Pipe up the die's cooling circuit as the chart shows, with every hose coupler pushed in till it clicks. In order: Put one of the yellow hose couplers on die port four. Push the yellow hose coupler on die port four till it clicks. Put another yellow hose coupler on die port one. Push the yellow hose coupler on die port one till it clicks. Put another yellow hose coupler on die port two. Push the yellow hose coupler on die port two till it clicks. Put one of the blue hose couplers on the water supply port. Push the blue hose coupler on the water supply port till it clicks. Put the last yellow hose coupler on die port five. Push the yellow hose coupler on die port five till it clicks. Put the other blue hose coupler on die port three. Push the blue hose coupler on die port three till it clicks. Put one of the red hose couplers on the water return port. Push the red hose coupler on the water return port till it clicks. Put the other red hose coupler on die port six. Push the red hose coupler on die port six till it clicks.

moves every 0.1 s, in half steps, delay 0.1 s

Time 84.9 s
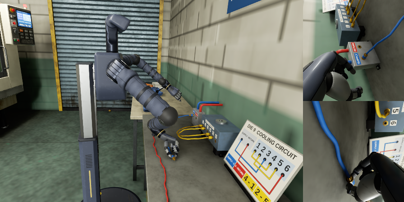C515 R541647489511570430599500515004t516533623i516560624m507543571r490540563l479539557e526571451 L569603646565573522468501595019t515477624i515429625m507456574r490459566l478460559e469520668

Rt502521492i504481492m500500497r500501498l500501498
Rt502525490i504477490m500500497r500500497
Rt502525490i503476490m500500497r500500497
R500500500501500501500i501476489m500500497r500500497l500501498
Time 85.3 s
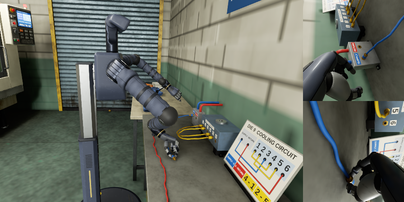C515 R541647489511570430599499515003t515534623i520560624m506543569r490541562l479540556e526571451 L569603646565572522468501595019t515477624i515429625m507456574r490459566l478460559e469520668

Rt505524491l500501498
Rt507524491m500500497r500501497l500501498
hold
Rt507525490m500500497r500501498l500501498
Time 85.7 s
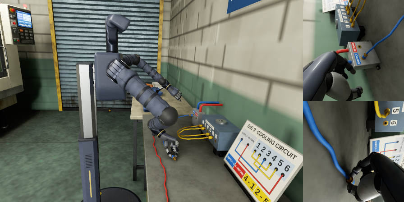C515 R541647489510571430599500515003t513534623i518559624m506544566r490541559l478541553e526571451 L569603646565573522468501595019t515477624i515429625m507456574r490459566l478460559e469520668

R500496500500498500500 L499500499
R499480499500492500500t507525490m500501498r499501498l500500498 L493500493500494500500
R500460500500484500500 L485500483500490500500
R503446506501476501500e514460477 L478500477500486500500
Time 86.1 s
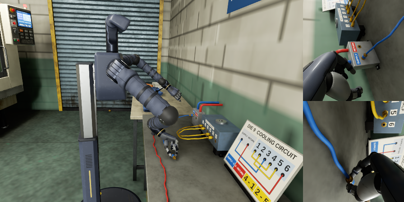C515 R541644489513571431598500519004t515533623i518560624m506544563r490542557l478542551e526570450 L568603645565573523465501594019t515477624i515429625m507456574r490459566l478460559e468520668

R509438514503470500500e516452477 L474502472500482500500
R515436519503468500500e515450478 L469504468500480500500
R518438522500466500500 L465504464500478500500
R520438525500464500500 L465504461501476499500
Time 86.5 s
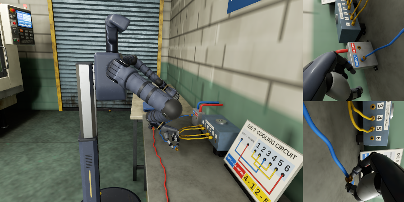C515 R544631492528572436592500540004t517533623i518560624m506544563r490542556l478541551e529561445 L562604639561573532453500588019t515477624i515429625m507456574r490459566l478460559e463522670

R522440526501464501500 L465504461501476499500
R526450528501466501500 L464502463500476500500
R529464533501466501500e507454484 L464502463500476500500
R536478540500464500500 L465504461501474499500
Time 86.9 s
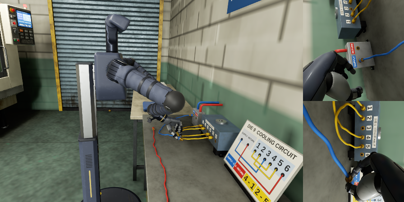C515 R550620499543572446578500563004t517533623i518560624m506544563r490542556l478541551e530550439 L554604631554572543438500579019t515477624i515429625m507456574r490459566l478460559e458528672

R541490547501464499500 L465506461501474499500
R544498550503464500500 L466504463500476500500
R545500551501464501500 L466502463500476500500
R547500550501464501500e510474507 L465504461500476500500
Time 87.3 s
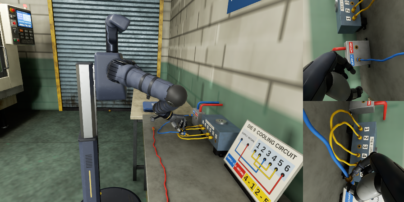C515 R559618509556573460559500581004t517533623i518560624m506544563r490542556l478541551e532544438 L546605624546572552425500566019t515477624i515429625m507456574r490459566l478460559e459533671

R545498551501464501500e511472505 L465506461500476500500
R545498551501464501500e510478510 L466504463503474500500
R545500548501464501500e510480512 L466504463503474500500
R545500548503464503500e512480517 L466504463500476500500
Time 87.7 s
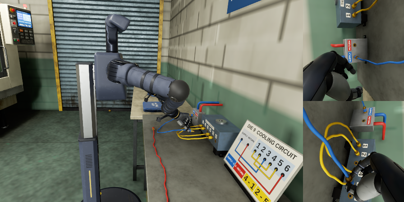C515 R569618521564573476535501594004t517533623i518560624m506544563r490542556l478541551e534539441 L538606616536572560414500551019t515477624i515429625m507456574r490459566l478460559e467539668

R547500550503464503500e513480518 L464504463500476500500
R547500550501464501500e515486525 L465504464503476500500
R547502550501466501500e518486533 L468502467503478500500
R549512544501468501500 L472502471501480501500
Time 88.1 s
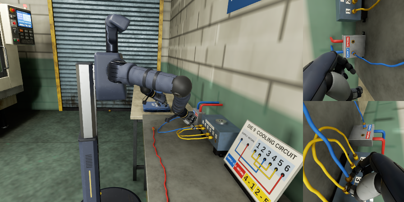C515 R580618532567574493510500600004t517533623i518560624m506544563r490542556l478541551e537535445 L530607608525571566406501535019t515477624i515429625m507456574r490459566l478460559e476546661

R549524538501474501500 L475504474500480500500
R543536524501484501500 L478504477500484500500
R536540512 L483502481501486501500
R528530505500498500500 L484502482501488501500
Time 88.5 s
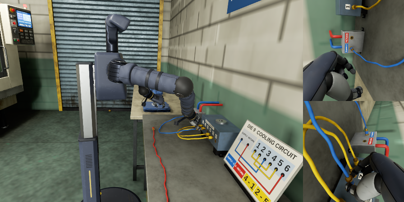C515 R590624539566575504494500600004t517533623i518560624m506544563r490542556l478541551e540537452 L524608603516571568403501523019t515477624i515429625m507456574r490459566l478460559e483553655

R521518501 L487500485501492499500
R513506501 L493500493500496500500
L497500500500498500500
L499500501
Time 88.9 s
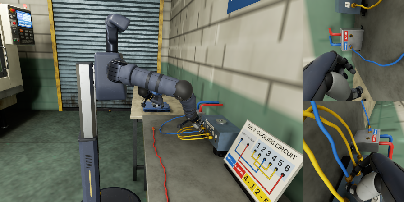C515 R594628539566575505493500600004t517533623i518560624m506544563r490542556l478541551e541541455 L522608601513571569402500517019t515477624i515429625m507456574r490459566l478460559e485556651

hold
hold
R504500498
R508498500
R510498501
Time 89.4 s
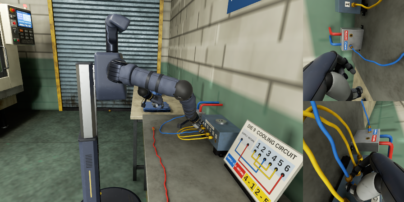C515 R594628539566575505493500600004t517533623i518560624m506544563r490542556l478541551e541541455 L522608601512571569401501517019t515477624i515429625m507456574r490459566l478460559e485556651

R509498503
R507500501
R507500501
R506500500
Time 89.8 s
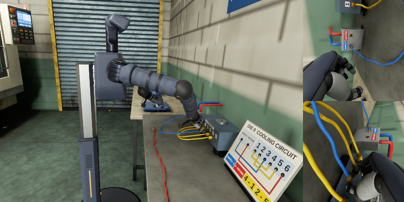C515 R596627539566575505493500600004t517533623i518560624m506544563r490542556l478541551e541541456 L522608601512571569401501517019t515477624i515429625m507456574r490459566l478460559e485556651

R506500500
R506500500
R504502501
R506502503
